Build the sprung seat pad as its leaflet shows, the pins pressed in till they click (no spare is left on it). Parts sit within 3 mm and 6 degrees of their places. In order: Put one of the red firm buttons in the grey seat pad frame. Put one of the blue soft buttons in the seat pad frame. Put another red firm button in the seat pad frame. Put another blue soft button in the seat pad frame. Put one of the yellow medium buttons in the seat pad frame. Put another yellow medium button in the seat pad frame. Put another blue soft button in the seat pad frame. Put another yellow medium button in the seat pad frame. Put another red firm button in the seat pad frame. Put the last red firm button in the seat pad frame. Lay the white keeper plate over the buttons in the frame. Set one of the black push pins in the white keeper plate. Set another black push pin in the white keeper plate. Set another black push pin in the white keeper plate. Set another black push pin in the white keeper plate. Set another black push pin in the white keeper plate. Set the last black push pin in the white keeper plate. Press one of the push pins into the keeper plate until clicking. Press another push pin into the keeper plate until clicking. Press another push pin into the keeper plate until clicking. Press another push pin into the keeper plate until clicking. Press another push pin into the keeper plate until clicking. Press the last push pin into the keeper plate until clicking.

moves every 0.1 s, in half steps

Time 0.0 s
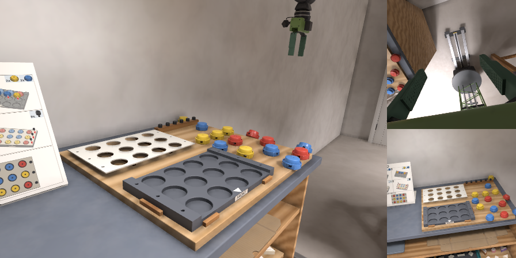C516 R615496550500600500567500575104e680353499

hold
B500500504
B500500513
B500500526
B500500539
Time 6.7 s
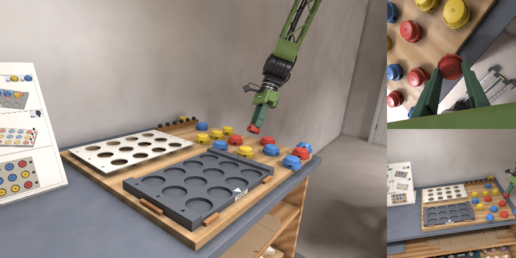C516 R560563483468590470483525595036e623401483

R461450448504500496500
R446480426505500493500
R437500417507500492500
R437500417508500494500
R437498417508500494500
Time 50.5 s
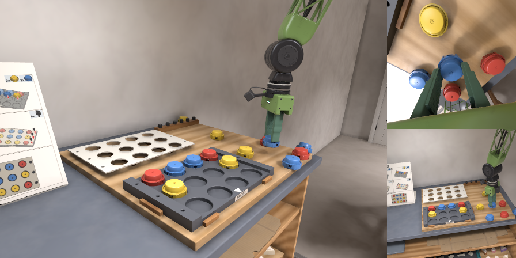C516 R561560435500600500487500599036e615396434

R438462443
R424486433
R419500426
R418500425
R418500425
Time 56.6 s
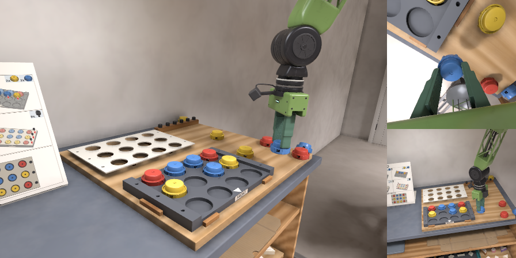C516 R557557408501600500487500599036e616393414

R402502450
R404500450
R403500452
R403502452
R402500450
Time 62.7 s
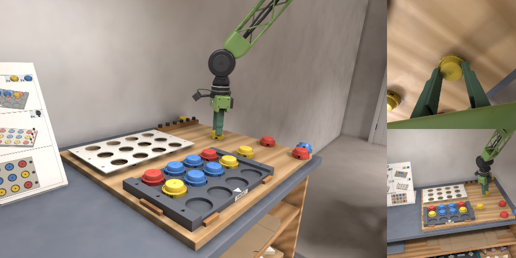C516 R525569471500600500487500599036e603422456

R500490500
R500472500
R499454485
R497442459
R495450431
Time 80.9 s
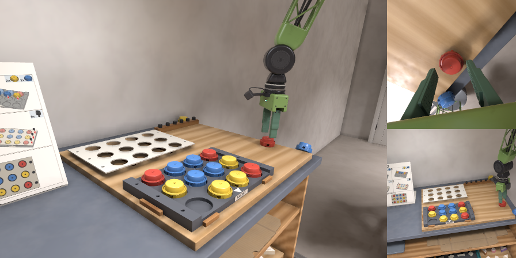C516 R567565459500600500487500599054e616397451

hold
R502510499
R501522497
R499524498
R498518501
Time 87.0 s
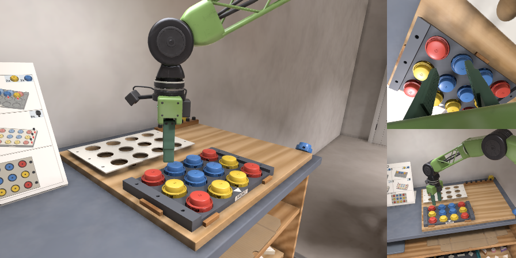C516 R488559390500600500487500599048e593448402

R444502590
R446502589
R452502575
R464502554
R479500530
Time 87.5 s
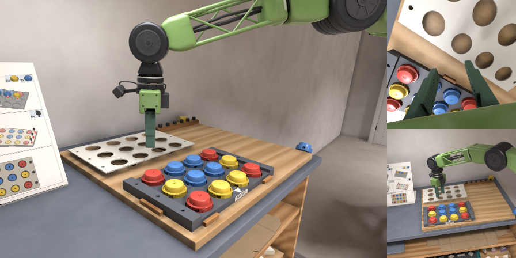C516 R475559409500600500487500599048e588469416

hold
R498500501
hold
R500502500
hold
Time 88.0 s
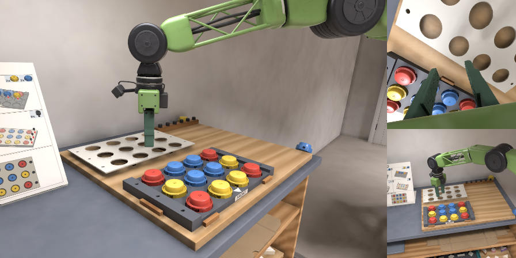C516 R475559410500600500487500599048e587471417

hold
R502500504 B501499501
R506500508 B503498503
R509500513500502500500 B505497505
R511500517500504500500 B507495507
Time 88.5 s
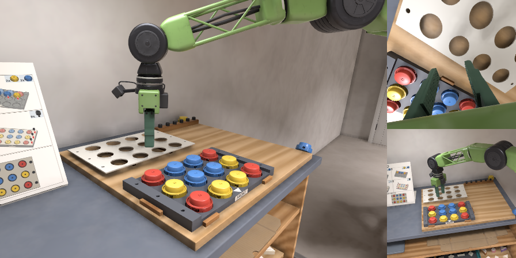C516 R475559410500600500487500599048e587468417

R515500522500504500500 B509493508
R517500525500504500500 B510492510
R518498527500504500500 B511492511
R519498529500504500500 B511492512
R519500529500506500500 B511491512
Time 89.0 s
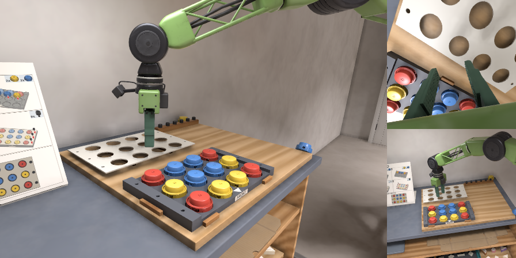C516 R475559410500600500487500599048e583457418

R519500529 B512491512
R518500527500504500500 B512491511
R517500525500504500500 B510491511
R517496525500504500500 B509492510
R512500519500504500500 B508493508
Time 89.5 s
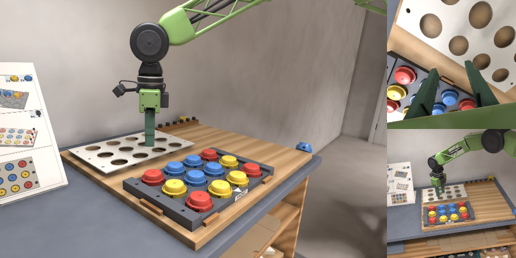C516 R475559410500600500487500599048e580448420

R507502514 B506495506
R508498512500502500500 B504497505
B502498503
hold
R501502502
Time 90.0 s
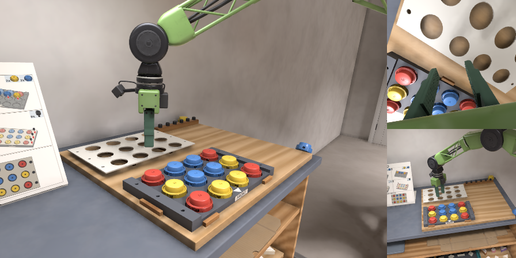C516 R475559410500600500487500599048e579446420

hold
hold
hold
R492500511500512500500
R485500523500524500496
R480500532500532500500
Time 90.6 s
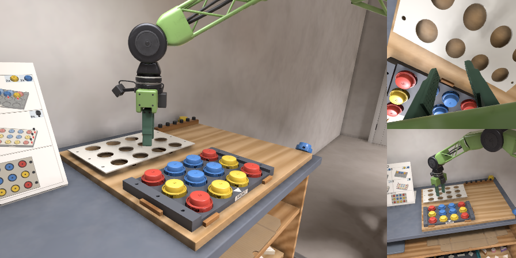C516 R473559413499600500496500600048e578448422

R479500535500534500500
R478500536500536500500
R478502536500536500500
R477502534500536500500
R479500535500536500500
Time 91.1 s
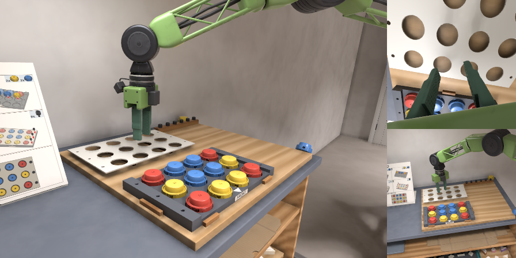C516 R467559422500600500530500596044e576456428

R478506536500536500500
R478508536500536500500
R480516532500536500500
R484522526500534500500
R488526517500526500500
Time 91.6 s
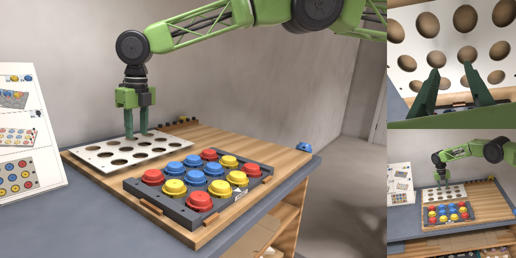C516 R462562431500600500560500580044e573469433

R494528510500516500500
R497518504500508500500
hold
R500500500
hold
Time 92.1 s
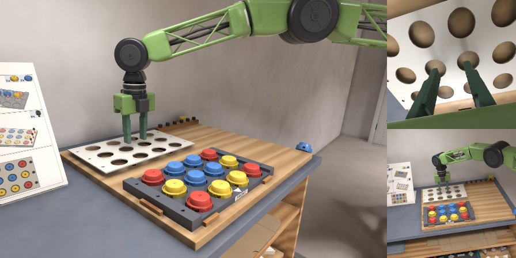C516 R461566432500600500566500575044e573475434

R500502500
R500512500
R500524500
R500528500
R500524500
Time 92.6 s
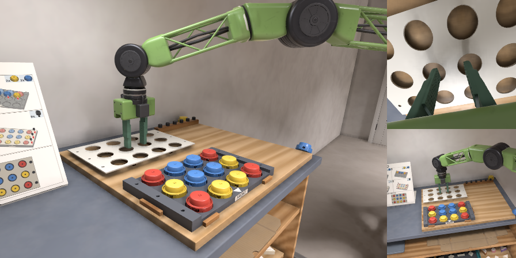C516 R461570432500600500566500575044e573478434

R500514500
hold
hold
R500500500500500500474
hold
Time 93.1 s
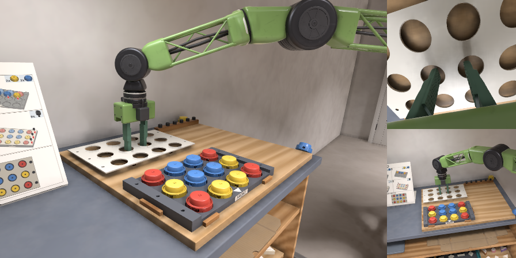C516 R461572432500600500566500575044e572479434

hold
hold
hold
hold
R500490500
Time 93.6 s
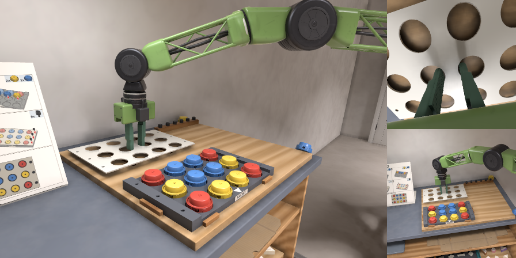C516 R461573432500600500566500575029e572479434

R500476500
R507458492
R522446480
R539444465
R558464451
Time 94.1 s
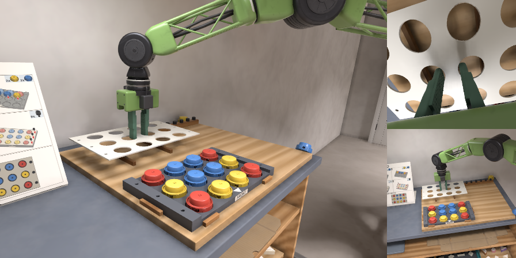C516 R465562428500600500566500575029e575461432

R570488439
R577496431
R579496430
R581496429
R581498429
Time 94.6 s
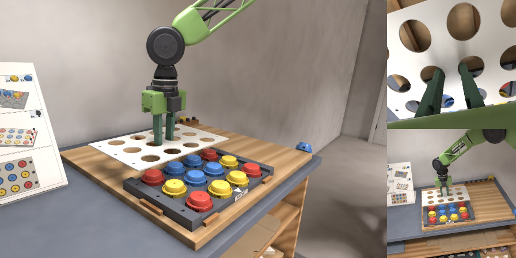C516 R486560410500600500566500575029e582434420

R581498429
R581500429
R579504430
R572510438
R547520459
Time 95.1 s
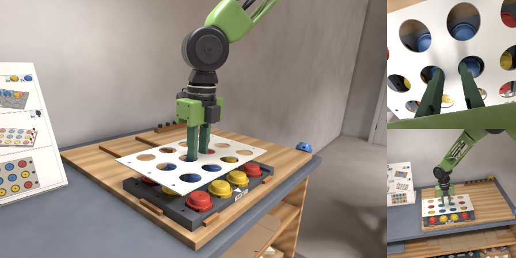C516 R508562391500600500566500575029e590419407

R522528482
R506520495
hold
hold
hold
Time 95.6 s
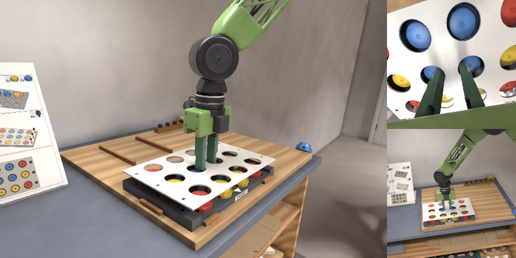C516 R511565388500600500566500575029e590420405

hold
R500500500
R500508500
R500514500
R500518500
R500516500
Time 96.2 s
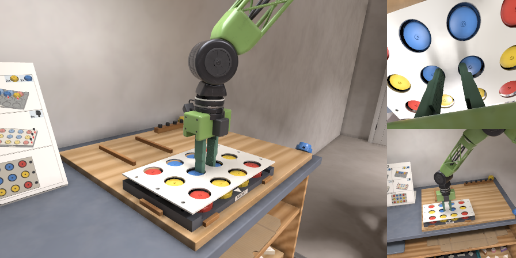C516 R511567388500600500566500575029e590422405

R500516500
hold
hold
hold
R500500500
hold
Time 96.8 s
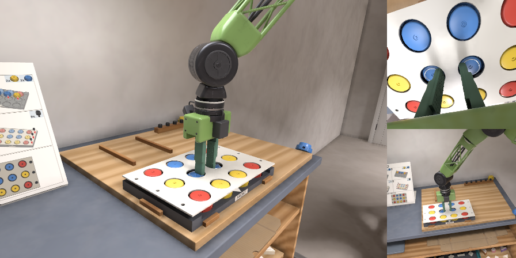C516 R511568388500600500566500575029e589422405

hold
hold
hold
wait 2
R500508500500500500510
R500506500500500500507
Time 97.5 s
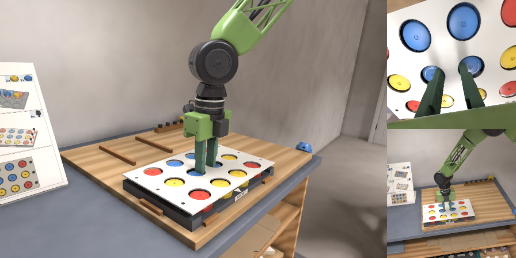C516 R511568388500600500566500575030e589422405

R500506500
hold
hold
R500498500
R501484502500500500495
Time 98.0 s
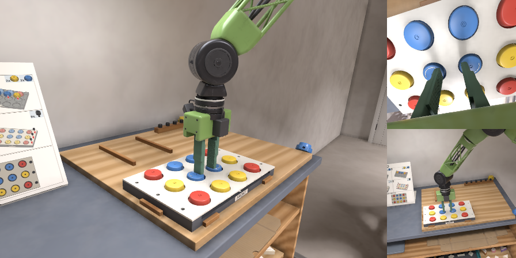C516 R511567388500600500566500575035e590421405

R495472521500490500500
R485466550500476500500
R477472571500468500500
R475488580500466500500
R474498582500464500500
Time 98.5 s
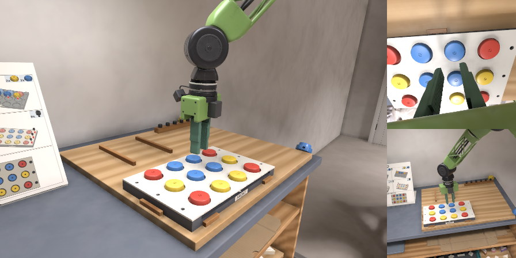C516 R506560402500600500548500588030e590418414

R473500585500462500500
R473500585500464500500
R475502584500464500500
R475500584500464500500
R475500584501464502500
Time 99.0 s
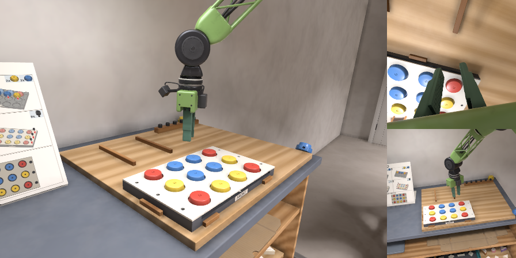C516 R499560425500600499515501599030e586422430

R475500584501464502500
R475500584500464500500
R473500585500464500500
R473502585500464500500
R475500584502464499500
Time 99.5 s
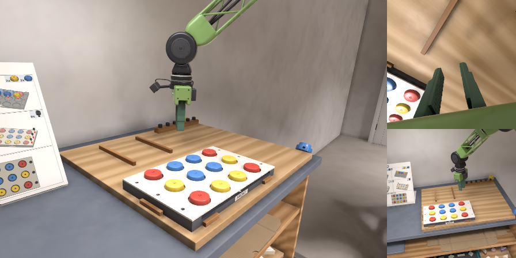C516 R492560449500600499480501598030e584428444

R475500584501464502500
R474500582501464502500
R473502585500464500500
R474502582500462500500
R475500584501464502500
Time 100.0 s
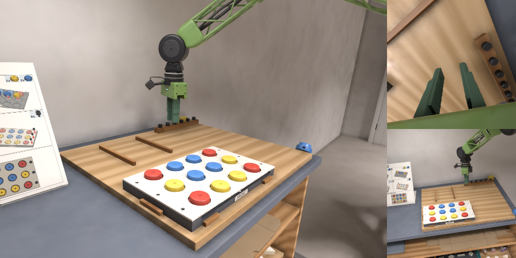C516 R485560472500600500447501585030e582437459

R475504584501464502500
R475510584500464500500
R480522563500472500500
R488530535501482502500
R495524513
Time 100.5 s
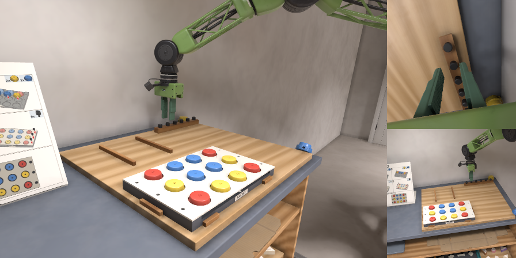C516 R479564490500600500426500567030e580449470

R498510505500498500500
hold
R500500500
hold
R500506500
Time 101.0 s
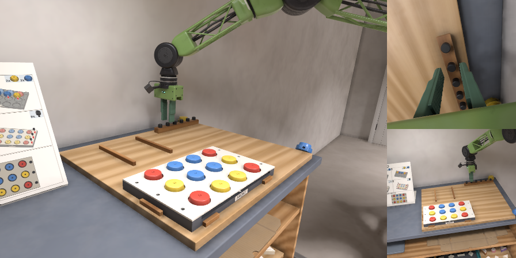C516 R479566491500600500425500566030e580450470

R499516498
R497522499
R500520500
R500512500
R500504500
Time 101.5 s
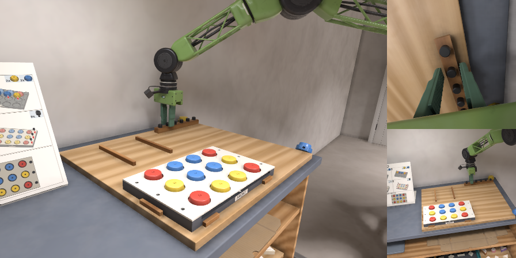C516 R479570490500600500425500566030e579454470

hold
R500500500500500500477
hold
hold
hold
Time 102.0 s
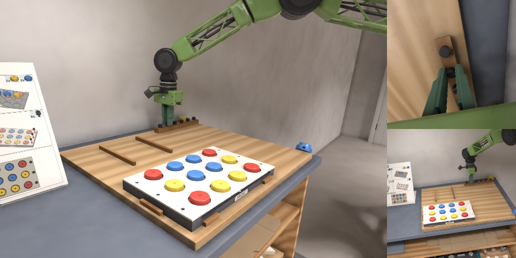C516 R479570490500600500425500566015e579454470

hold
hold
R500496500
R500486500
R502470495
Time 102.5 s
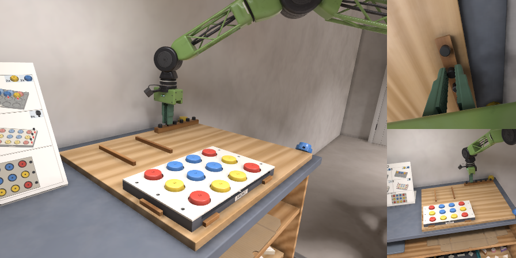C516 R479568490500600500425500566015e580453470

R505456478
R507454452
R510470421
R514490397
R515498390
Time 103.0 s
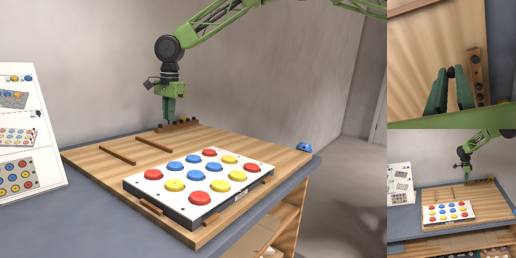C516 R482560471500600500425500566015e581441460

R516498392
R517500391
R517500389
R517500389
R516500392
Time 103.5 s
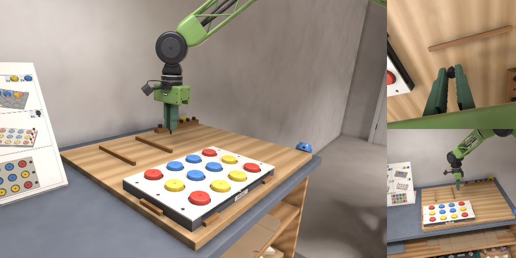C516 R486560441500600500425500566015e582433441

R516500392
R516498392
R515500390
R516500392
R517500391
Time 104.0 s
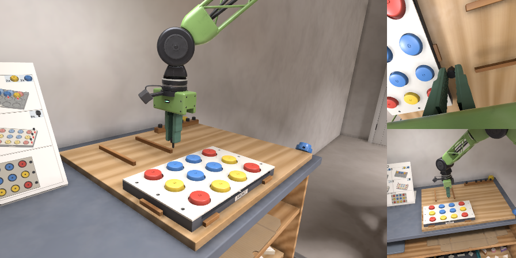C516 R490560411500600500425500566015e584430422

R517500391
R515502390
R516500392
R516500392
R517500391
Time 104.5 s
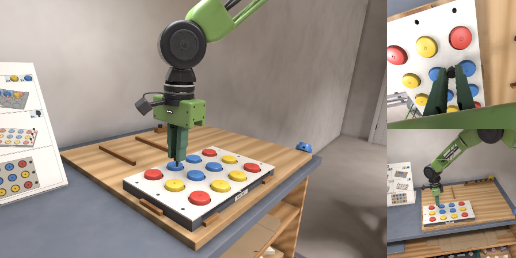C516 R495560381500600500425500566015e586430403

R517502389
R516500392
R514502393
R515506403
R511516432
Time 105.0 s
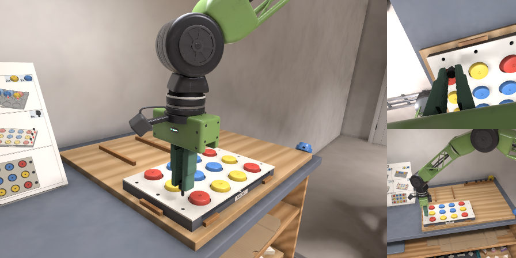C516 R499561353500600500425500566015e590434385

R505518464
R501514488
hold
hold
R500504500
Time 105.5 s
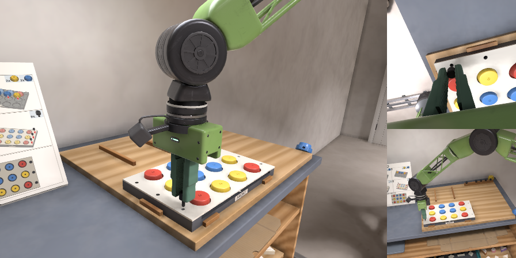C516 R499564350500600500425500566015e590437382

R497510499
R497514499
R499514498
R500514500
R500516500
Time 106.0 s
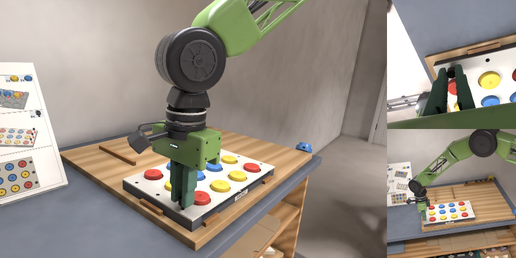C516 R499566350500600500425500566014e589439382

R500516500
hold
hold
R500504500500500500510
R500500500
hold
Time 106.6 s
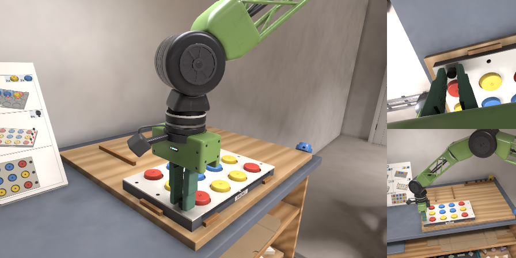C516 R499567350500600500425500566024e589439382

R500494500
R500480500
R499468507500500500505
R498468541
R497478580
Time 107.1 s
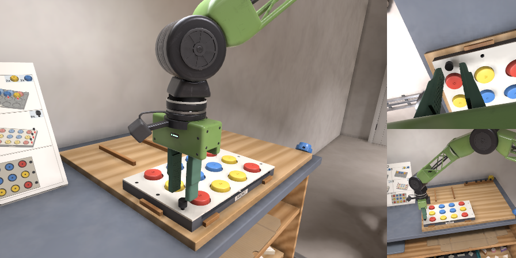C516 R499562353500600500425500566030e590434384

R495488603
R494496606
R494500606
R496500609
R496500609
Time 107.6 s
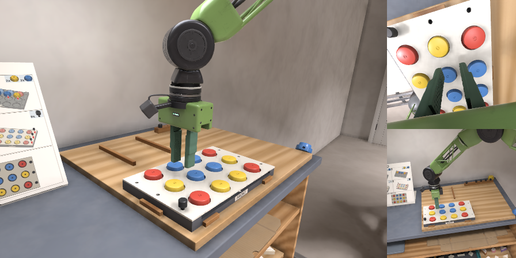C516 R498560383500600499425500566030e588428402

R495500607
R495500607
R495498607
R495500607
R495502607
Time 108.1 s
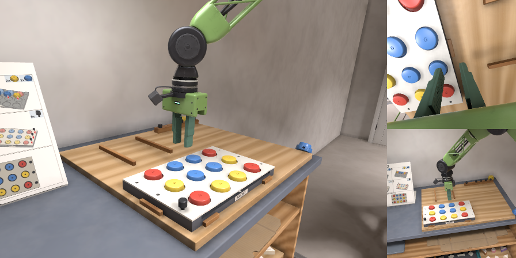C516 R496560412500600499425500566030e586425421

R495500607
R495500607
R495500607
R495500607
R495500607
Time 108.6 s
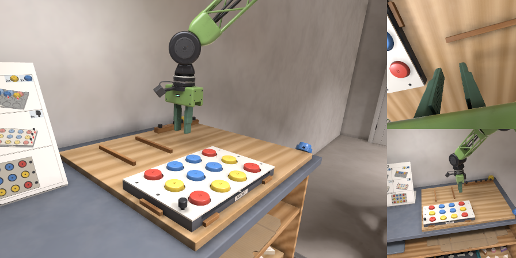C516 R495560442500600499425500566030e585425440

R495500607
R495502607
R495500607
R493500608
R493500608
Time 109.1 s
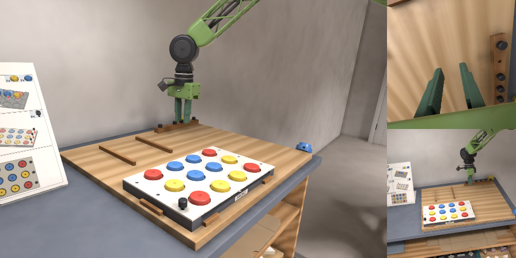C516 R494560471500600499425501566030e585428459

R495500607
R497502606
R494506606
R495514598
R497522566
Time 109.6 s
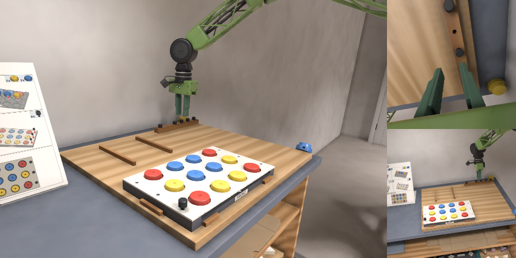C516 R492562500500600499425501566030e586436477

R498528532
R498520510
hold
hold
hold
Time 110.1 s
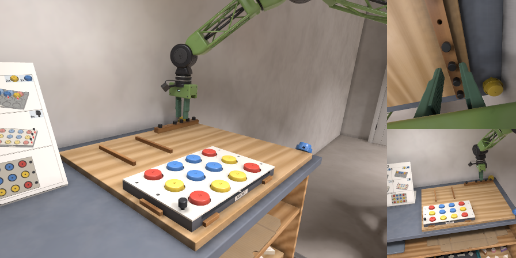C516 R492566505500600500425500566030e585439480

hold
hold
R497510499
R496518500
R496522500
R498518501
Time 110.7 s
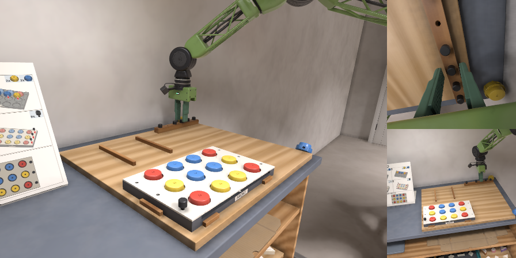C516 R491569505500600500425500566030e585442480

R500510500
hold
hold
R500500500500500500477
hold
